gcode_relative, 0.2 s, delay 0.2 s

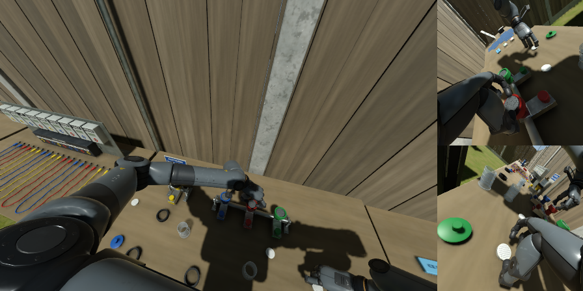R 277 -324 21, 2 3 -100, 20 98 3, 30, tips 17 15 108, 27 78 109, 6 44 75, -13 40 66. L 478 -38 104, -1 -4 -100, -2 100 -4, 18, tips 17 -22 108, 26 -69 109, 6 -44 65, -13 -41 59. Base. Camera 129 24 776, 70 21 -68, 29 -96 0

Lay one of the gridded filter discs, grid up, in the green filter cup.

T1 G91 G1 X0.0 Y0.0 Z0.0 A0.0 B0.0 C0.0 S29.8
T2 G91 G1 X-0.4 Y-0.5 Z1.5 A0.0 B0.0 C0.0 S3.0
